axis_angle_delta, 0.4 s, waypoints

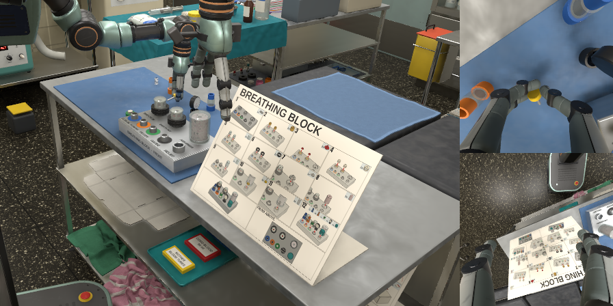R 409 -384 364, 0 0 -100, 0 100 0, 126, tips 0 -75 146, 12 74 147, -12 74 147. L 532 330 39, -9 -1 -100, -21 -98 3, 7, tips 0 14 145, 12 -2 144, -12 -19 147. Base. Camera 133 -1176 736, 32 80 -51, 94 -34 6

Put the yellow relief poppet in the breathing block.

right position: 0.0 0.0 0.0; rotation: 0.25 0.97 -0.07 0.1
left position: 0.1 -0.1 -0.1; rotation: 0.28 0.17 0.95 0.2; gripper: 0.0; thumb: 0.0 -0.6 -0.3; index: 0.0 0.0 0.0; middle: 0.0 0.9 -0.3
base: 0.0 0.0 0.0
